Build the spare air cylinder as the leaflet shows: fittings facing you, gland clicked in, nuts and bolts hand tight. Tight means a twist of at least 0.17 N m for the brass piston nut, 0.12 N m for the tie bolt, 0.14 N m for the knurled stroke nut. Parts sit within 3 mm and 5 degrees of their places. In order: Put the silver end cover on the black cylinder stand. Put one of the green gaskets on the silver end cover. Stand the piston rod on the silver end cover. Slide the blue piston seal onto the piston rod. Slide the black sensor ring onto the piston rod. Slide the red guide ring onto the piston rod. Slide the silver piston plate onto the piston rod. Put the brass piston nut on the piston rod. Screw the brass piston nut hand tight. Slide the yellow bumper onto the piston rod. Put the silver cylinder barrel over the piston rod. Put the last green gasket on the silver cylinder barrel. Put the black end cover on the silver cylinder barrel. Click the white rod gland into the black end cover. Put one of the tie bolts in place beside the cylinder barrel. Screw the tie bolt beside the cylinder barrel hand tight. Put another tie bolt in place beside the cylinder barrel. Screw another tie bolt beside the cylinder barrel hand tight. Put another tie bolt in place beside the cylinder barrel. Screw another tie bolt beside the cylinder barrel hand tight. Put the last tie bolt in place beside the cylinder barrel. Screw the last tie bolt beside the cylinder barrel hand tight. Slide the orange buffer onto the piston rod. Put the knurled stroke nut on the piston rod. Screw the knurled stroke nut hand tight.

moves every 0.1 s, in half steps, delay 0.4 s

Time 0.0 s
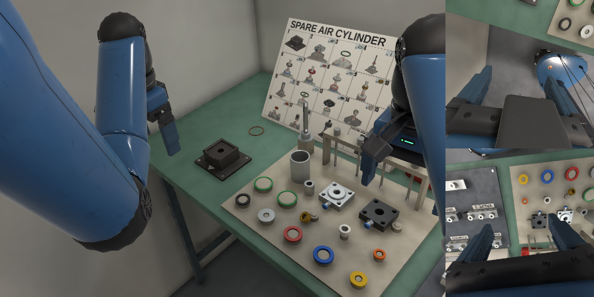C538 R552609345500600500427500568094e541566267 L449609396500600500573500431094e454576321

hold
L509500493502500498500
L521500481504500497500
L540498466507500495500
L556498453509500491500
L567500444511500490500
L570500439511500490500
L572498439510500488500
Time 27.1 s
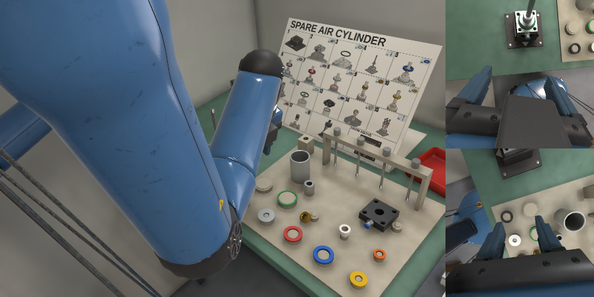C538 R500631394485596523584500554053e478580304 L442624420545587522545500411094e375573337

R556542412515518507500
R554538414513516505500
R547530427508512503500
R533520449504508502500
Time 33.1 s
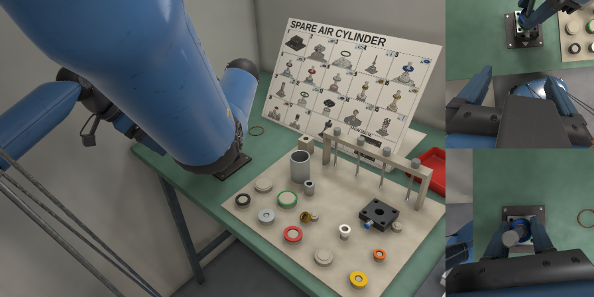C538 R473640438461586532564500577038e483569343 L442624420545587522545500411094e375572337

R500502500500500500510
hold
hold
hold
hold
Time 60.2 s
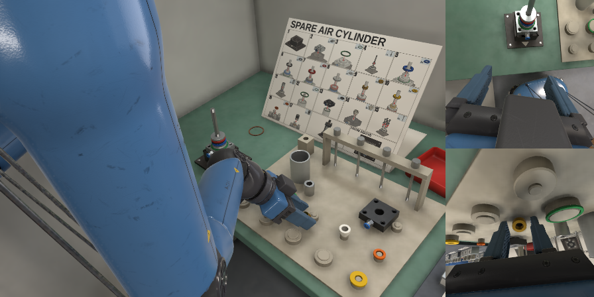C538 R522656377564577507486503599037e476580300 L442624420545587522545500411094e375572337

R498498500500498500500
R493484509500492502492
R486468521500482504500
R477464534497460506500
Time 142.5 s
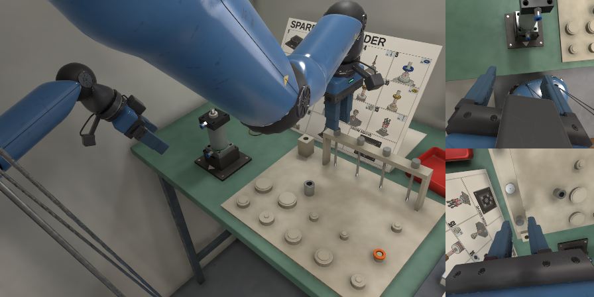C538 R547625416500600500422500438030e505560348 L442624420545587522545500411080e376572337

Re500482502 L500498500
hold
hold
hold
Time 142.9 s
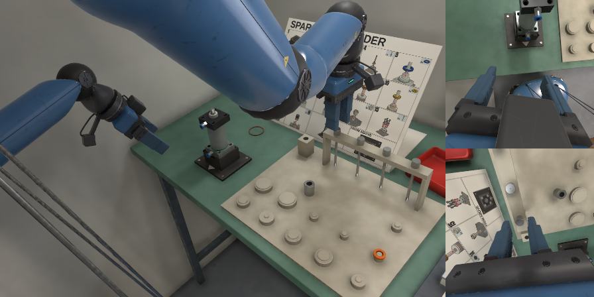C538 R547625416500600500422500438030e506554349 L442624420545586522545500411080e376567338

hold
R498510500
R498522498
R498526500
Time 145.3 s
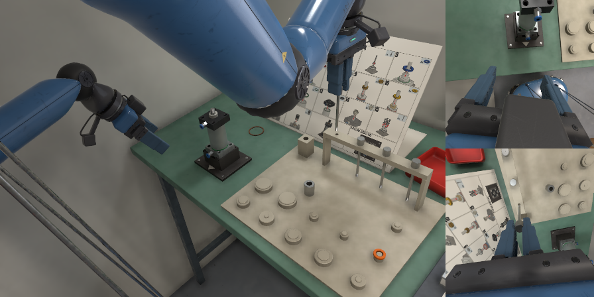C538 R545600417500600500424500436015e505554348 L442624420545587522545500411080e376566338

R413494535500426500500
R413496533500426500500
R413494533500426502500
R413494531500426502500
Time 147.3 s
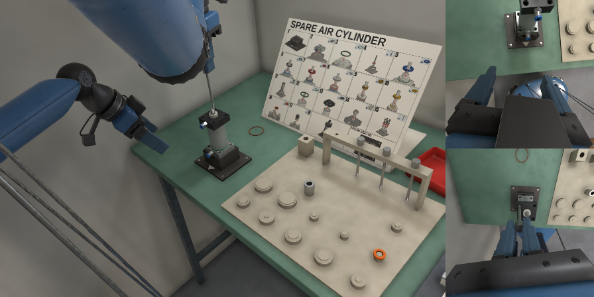C538 R475594443500600500583500444015e476546364 L442624420545587522545500411080e376566338

R500516500
R500520498
R500518498
R500510500
hold
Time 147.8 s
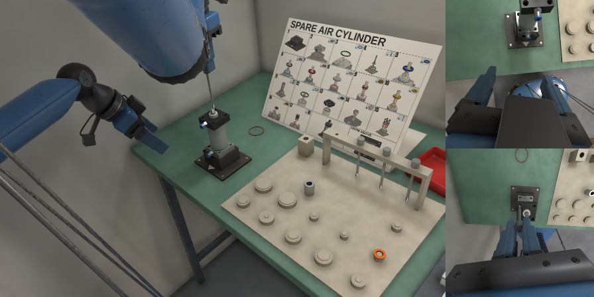C538 R475595443500600500583500444015e476547364 L442624420545586522545500411080e376566338

hold
hold
hold
R500516500
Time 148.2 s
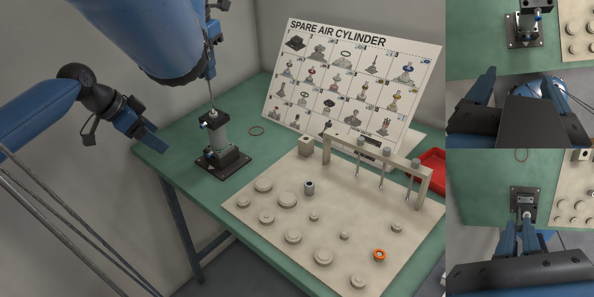C538 R475598443500600500583500444015e476547364 L442624420545587522545500411080e376566338

R500538498
R500560498
R500574500
R500568500
R500554500
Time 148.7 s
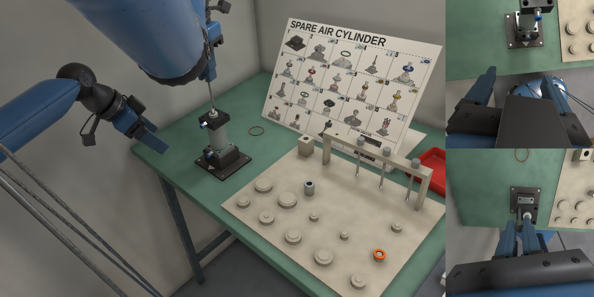C538 R475602443500600500583500444015e476547364 L442624420545587522545500411080e376566338

R500538500
R500524498
hold
R500504500
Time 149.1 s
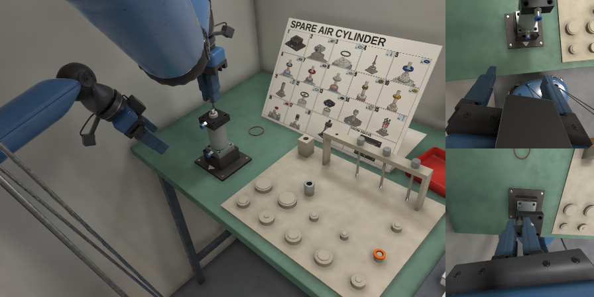C538 R475617443500600500583500444015e476547364 L442624420545587522545500411080e376566338

hold
hold
R500504500500546500500
R500504500500594500500
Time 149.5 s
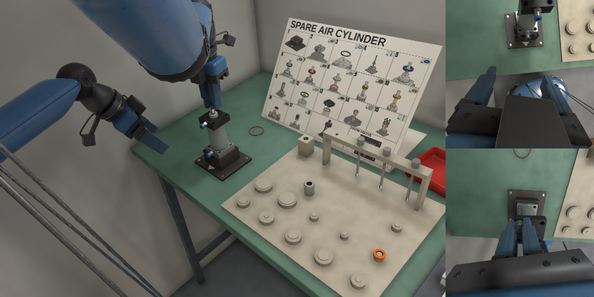C538 R475619443500600500583500444015e476546365 L442624420545586522545500411080e376566338

R500504500500614500500
R498504500500616500500
R498504500500614500500
R498504500500614500500
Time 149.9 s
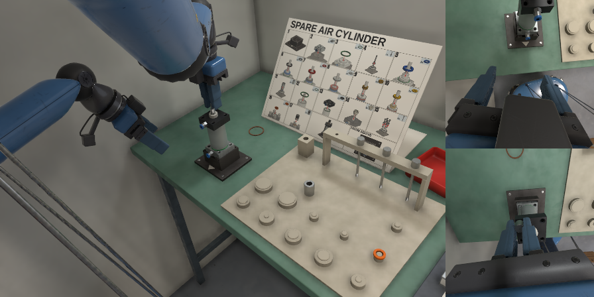C538 R475619443500600500567500426015e476546365 L442624420545586522545500411080e376566338

R500504502500616500500
R500504502500616500500
R500504502500616500500
R500504502500614500500
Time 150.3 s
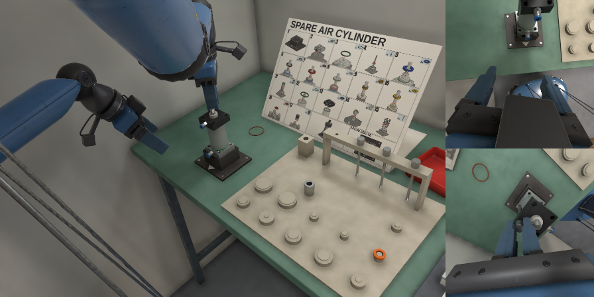C538 R475619443500600500477500403015e476546365 L442624420545586522545500411080e376566338

R500504502500614500500
R500504502502616500500
R500504500502616500500
R502504500500616500500
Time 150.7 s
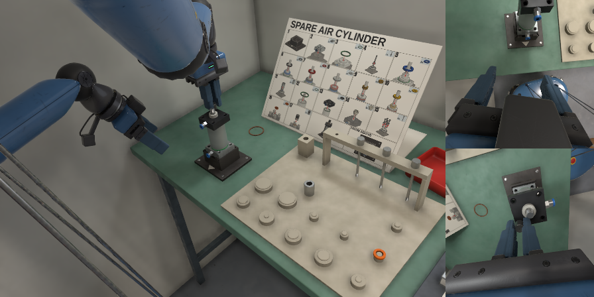C538 R475619444500600500411500454015e476545365 L442624420545586522545500411080e376566338

R502504500500616500500
R500504500500614500500
R500504500500614500500
R502504500500616500500
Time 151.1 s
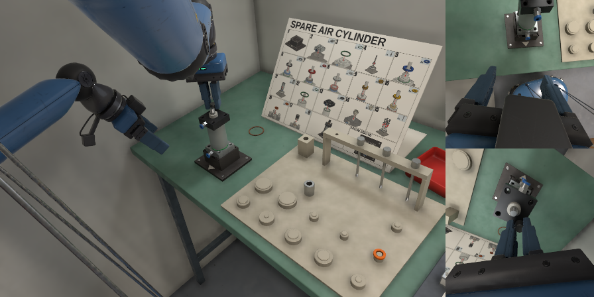C538 R475619444500600500407500538015e476545365 L442624420545586522545500411080e376566338

R502504500500616500500
R500504500500616500500
R500504500500616500500
R500504500500616500500
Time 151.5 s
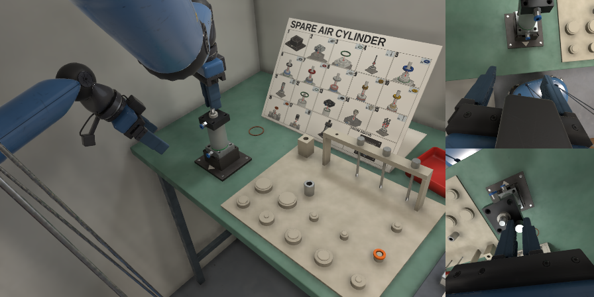C538 R475619443500600500469500595015e476546365 L442624420545586522545500411080e376566338

R500504500500614500500
R500504500500606500514
R500504500500568500506
hold
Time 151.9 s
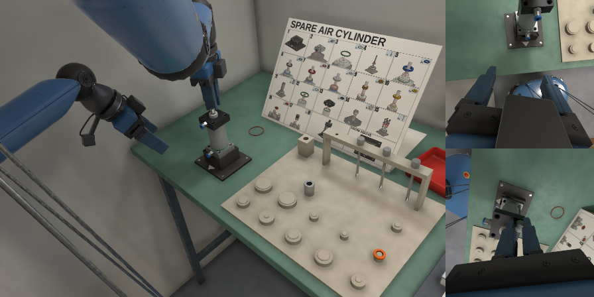C538 R475619443500600500552500585015e476546365 L442624420545586522545500411080e376566338

hold
hold
hold
R502500500500498500500
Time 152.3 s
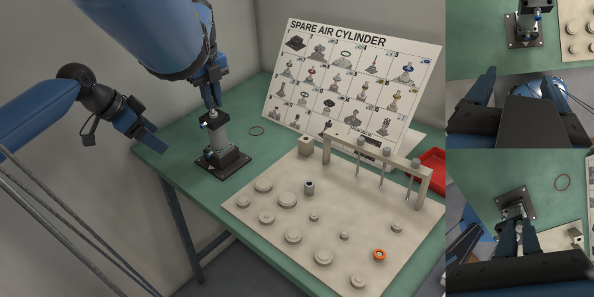C538 R475620443500600500587500549020e476546365 L442624420545586522545500411080e376566338

R502488500500482500500
R500478500500458500500
R500482500500426500500
R500492498500400500500
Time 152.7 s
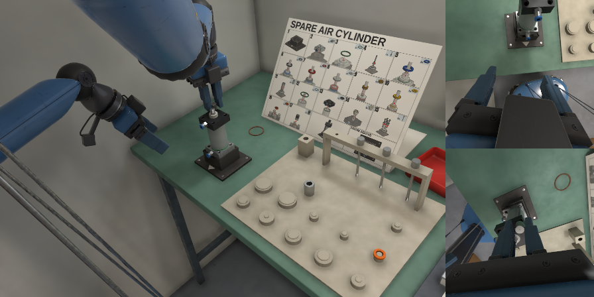C538 R475620443500600500587500550021e476546365 L442624420545586522545500411080e376566338

R500498498500386500500
R500500500500384500500
R500500502500384500500
R500500500500384500500
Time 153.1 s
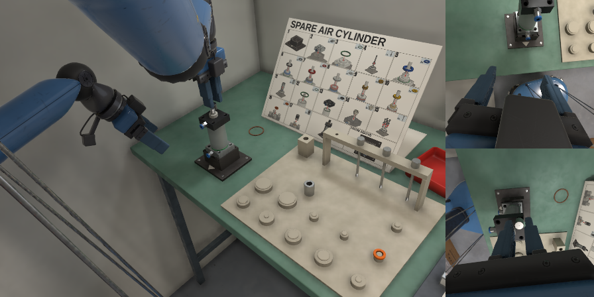C538 R476617443500600500559500581021e476546365 L442624420545586522545500411080e376566338

R500498500500384500500
R500498500500384500500
R500500500500384500500
R500500498498384500500
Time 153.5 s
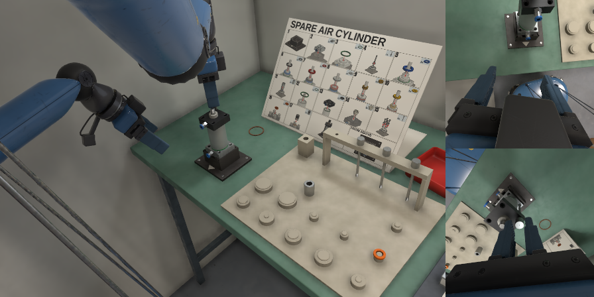C538 R476617443500600500465500594021e476547364 L442624420545587522545500411080e376566338

R500500500498384500500
R500500500500384500500
R500500500500386500500
R498500500500384500500
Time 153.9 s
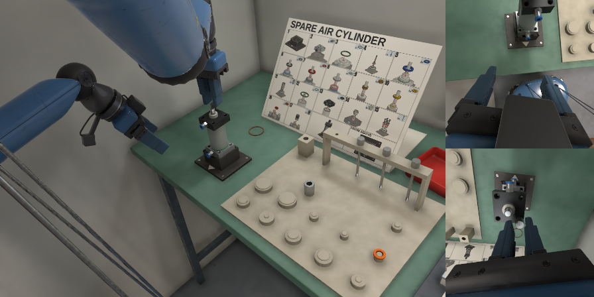C538 R476617443500600500406500533021e476547364 L442624420545586522545500411080e376566338

R498498500500384500500
R500500498500384500500
R500500500500384500500
R500500500500384500500
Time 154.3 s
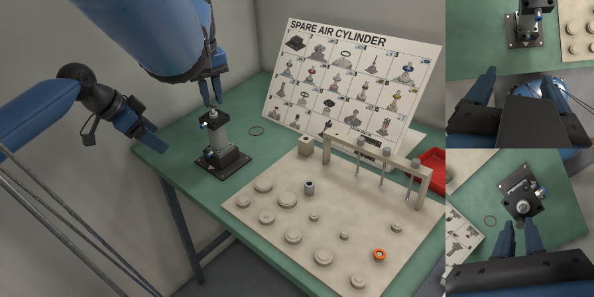C538 R475617444500600500414500449021e476546364 L442624420545587522545500411080e376566338

R500498500500384500500
R500500500500386500500
R500502500500384500500
R500502500500388500500
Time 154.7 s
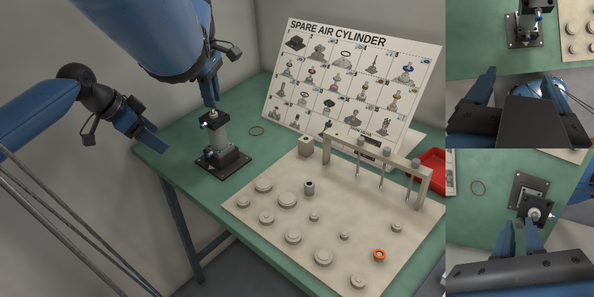C538 R475617444500600500485500401021e476546364 L442624420545586522545500411080e376566338

R500510500500414500500
R500516500500444500490
R500510500500472500500
R500502500
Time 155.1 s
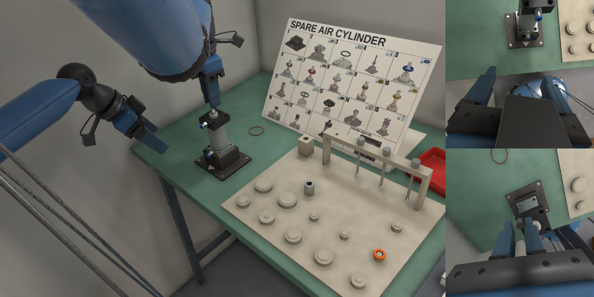C538 R475617444500600500558500418021e476546365 L442624420545587522545500411080e376566338

hold
hold
hold
R500498500500508500495
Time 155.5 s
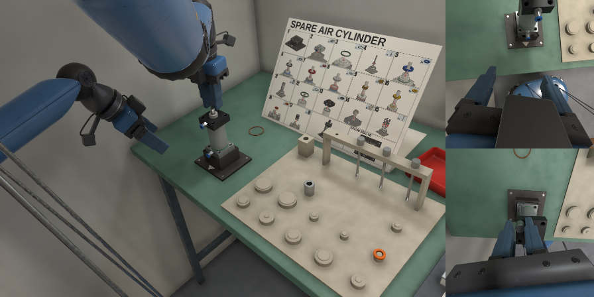C538 R475619444500600500583500444015e476546365 L442624420545587522545500411080e376566338

R500498500500548500500
R498500500500590500500
R498500500500610500500
R498500500500614500500
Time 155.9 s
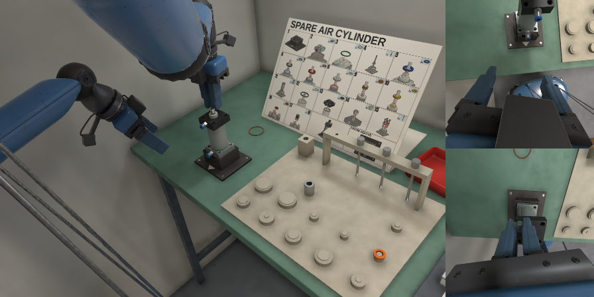C538 R475619443500600500582500442015e476546365 L442624420545587522545500411080e376566338

R498500500500614500500
R498500500500614500500
R500500500500614500500
R500500500500614500500
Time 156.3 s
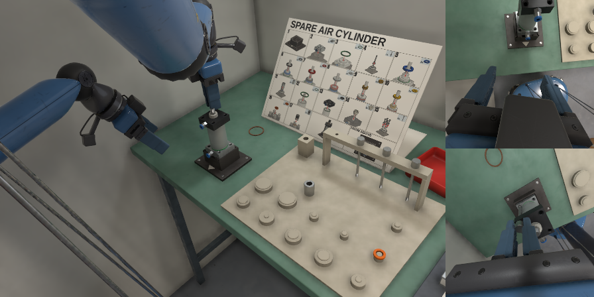C538 R475619443500600500519500402015e476546365 L442624420545587522545500411080e376566338

R500500500502614500500
R500500500502614500500
R500500502500614500500
R500500502500614500500
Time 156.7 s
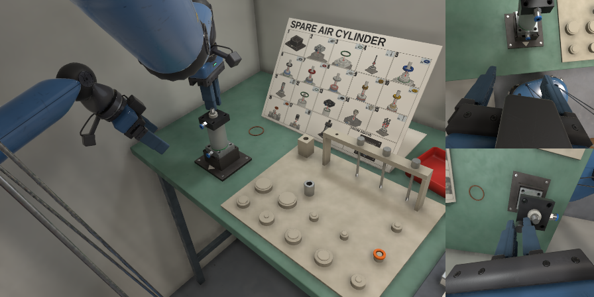C538 R475619443500600500438500422015e476546365 L442624420545586522545500411080e376566338

R500500502500614500500
R500500502500614500500
R500500500500612500500
R500500500502614500500
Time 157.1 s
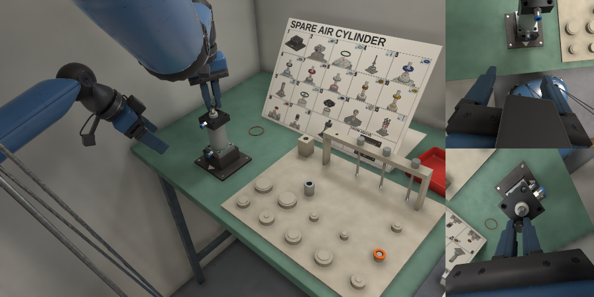C538 R475620443500600500400500496015e476546365 L442624420545586522545500411080e376566338

R500500500502614500500
R500500502500614500500
R500500502500614500500
R500500500500614500500
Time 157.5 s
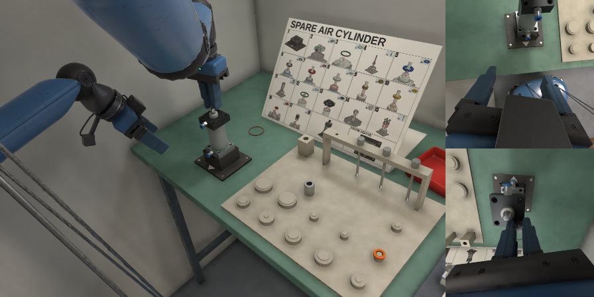C538 R475620443500600500432500573015e476546365 L442624420545586522545500411080e376566338

R500500500500614500500
R500500500500614500500
R500500500500614500500
R500500500500606500515
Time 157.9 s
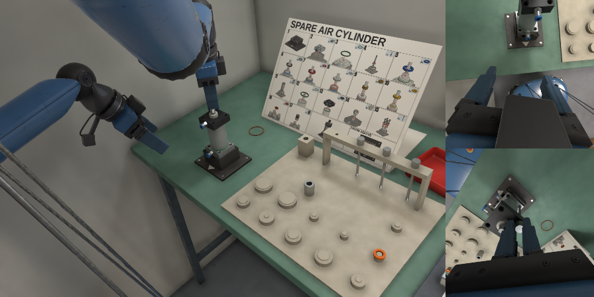C538 R475620443500600500501500600015e476545365 L442624420545586522545500411080e376566338

R500500500500564500506
R500500500500524500500
hold
hold
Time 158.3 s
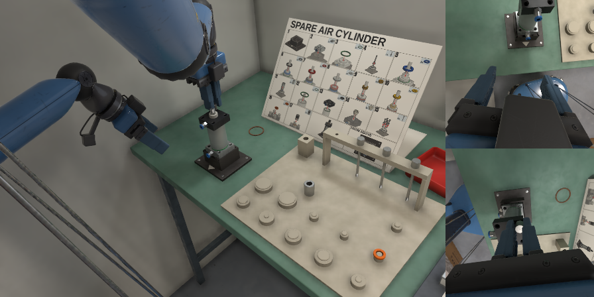C538 R475620443500600500582500557015e476546365 L442624420545586522545500411080e376566338

hold
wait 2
R500488500500480500500
R500478500500456500500
R500482500500424500500
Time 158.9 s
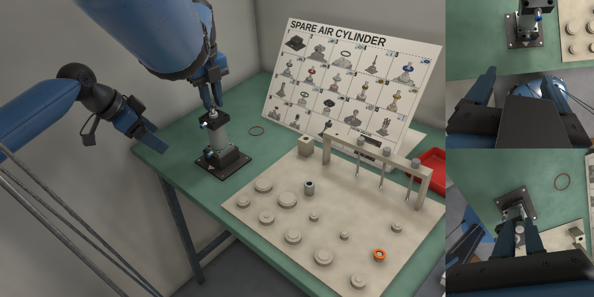C538 R475620444500600500588500548021e476546365 L442624420545587522545500411080e376566338

R500492498500398500500
R500498498500388500500
R500498500500384500500
R500500500500384500500
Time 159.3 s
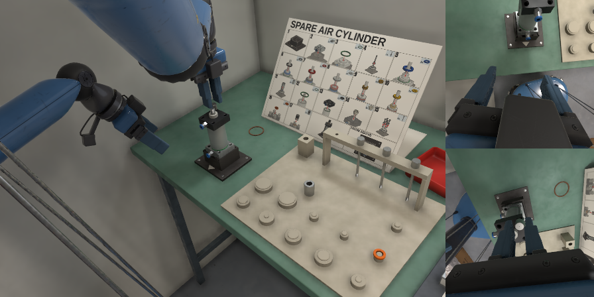C538 R475617444500600500574500567021e476546365 L442624420545587522545500411080e376566338

R500500500500384500500
R500500500500384500500
R500498500500384500500
R500498500500384500500
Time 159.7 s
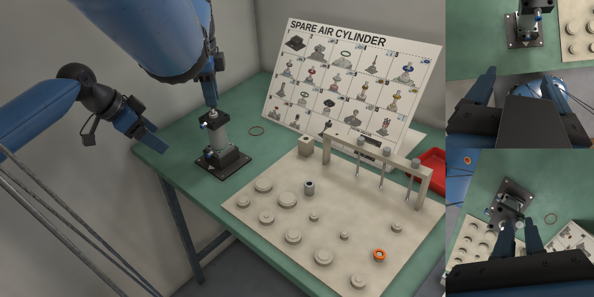C538 R475616444500600500487500599021e476546364 L442624420545587522545500411080e376566338

R500500500500384500500
R500500500500384500500
R500500500500384500500
R500500500500386500500
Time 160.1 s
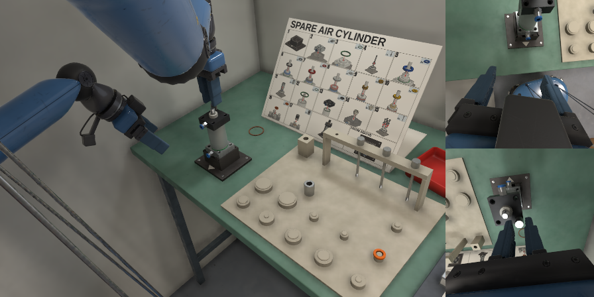C538 R475616444500600500422500562021e476547364 L442624420545587522545500411080e376566338

R500500498500386500500
R500498500500384500500
R500500500500384500500
R500500500500384500500
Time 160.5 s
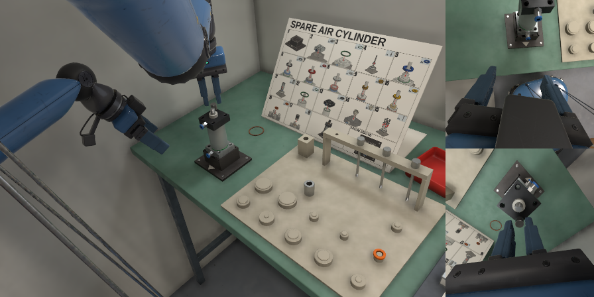C538 R475616444500600500405500469021e476546364 L442624420545587522545500411080e376566338

R500500500500384500500
R500498500500384500500
R500498500502384500500
R500500500502384500500
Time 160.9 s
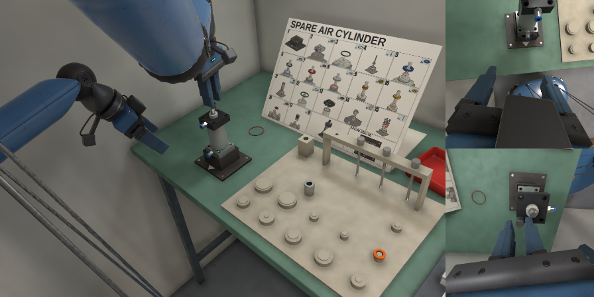C538 R475616444500600500463500407021e476546364 L442624420545587522545500411080e376566338

R500504498500388500500
R500512498500414500500
R500520500500444500490
R500514500500472500500
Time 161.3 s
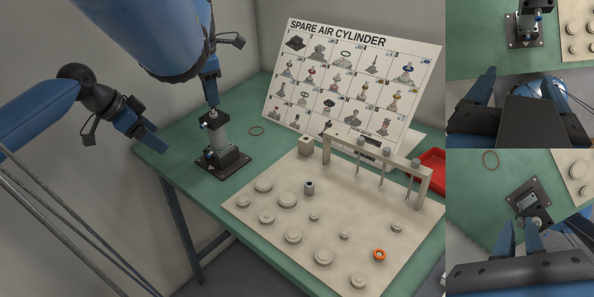C538 R475616444500600500548500413021e476547364 L442624420545587522545500411080e376566338

hold
R500500500
R500500498500500500500
hold
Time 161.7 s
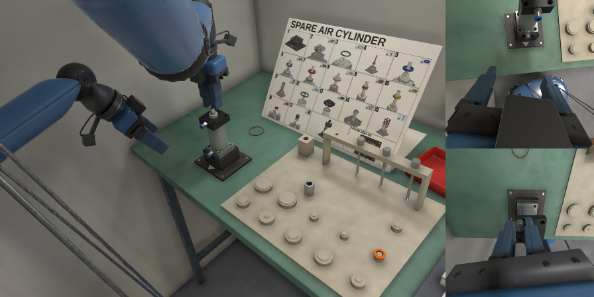C538 R475619443500600500583500444021e476546365 L442624420545587522545500411080e376566338

R500500500500508500500
R500500500500548500495
R498500500500590500500
R498500500500610500500
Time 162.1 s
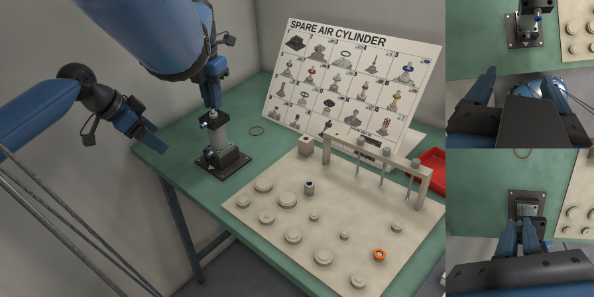C538 R475619443500600500583500444015e476546365 L442624420545587522545500411080e376566338

R498500500500614500500
R498500500500614500500
R498500500500614500500
R498500500500614500500
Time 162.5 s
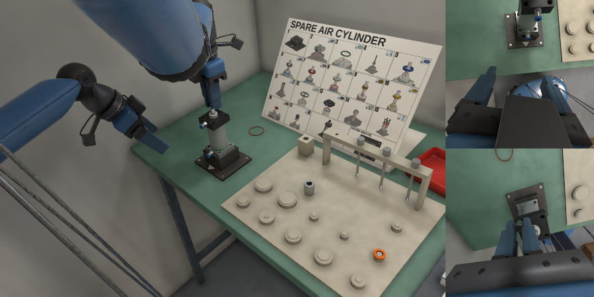C538 R475619443500600500540500408015e476546365 L442624420545587522545500411080e376566338

R500500500500614500500
R500500500500614502500
R500500500500614502500
R500500502500614500500
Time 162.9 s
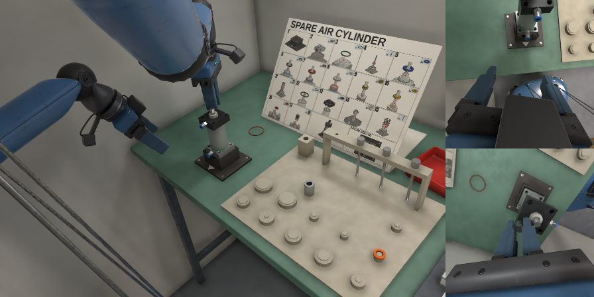C538 R475619443501600500456500410015e476546365 L442624420545587522545500411080e376566338

R500500502500614500500
R500500502500614500500
R500500502500614500500
R500500500500614500500
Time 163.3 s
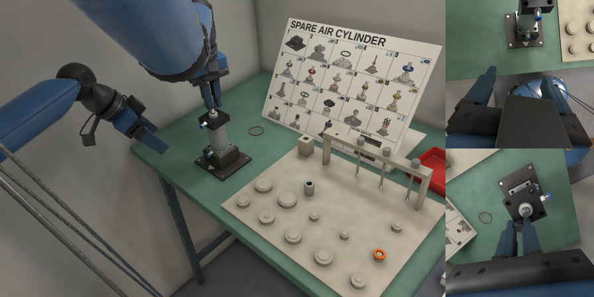C538 R475619443500600500403500475015e476546365 L442624420545586522545500411080e376566338

R500500500500612500500
R500500500500612500500
R500500502500614500500
R500500502500614500500
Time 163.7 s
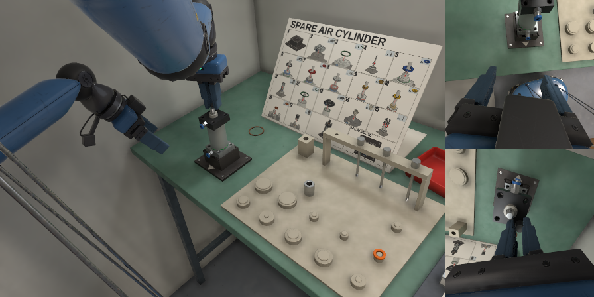C538 R475619443500600500418500558015e476546365 L442624420545586522545500411080e376566338

R500500500500614500500
R500500500500614500500
R500500500500614500500
R500500500500614500500
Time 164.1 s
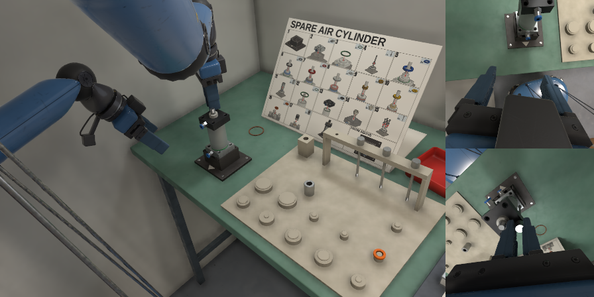C538 R475620443500600500490500600015e476545365 L442624420545586522545500411080e376566338

R500500500500606500514
R500500500500566500506
R500500500500524500500
hold
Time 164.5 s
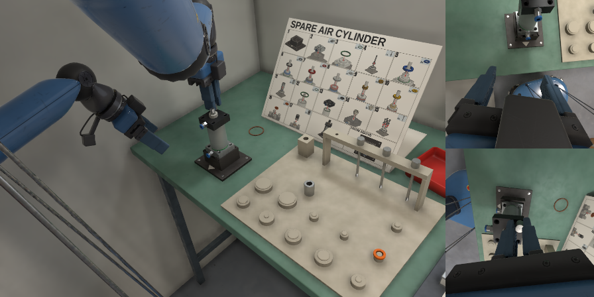C538 R475620443500600500569500572015e476546365 L442624420545586522545500411080e376566338

hold
hold
R500498500500496500500
R500488500500480500500
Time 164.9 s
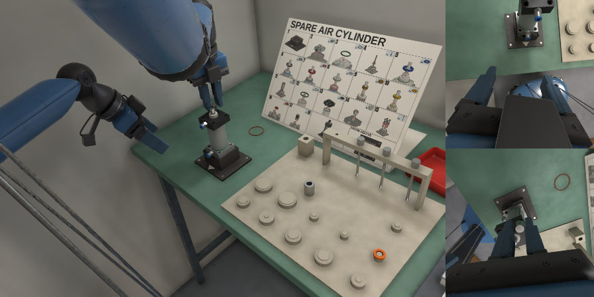C538 R475620444500600500588500548021e476546365 L442624420545587522545500411080e376566338

R500478500500458500500
R500484498500426500500
R500492498500398500500
R500498500500388500500
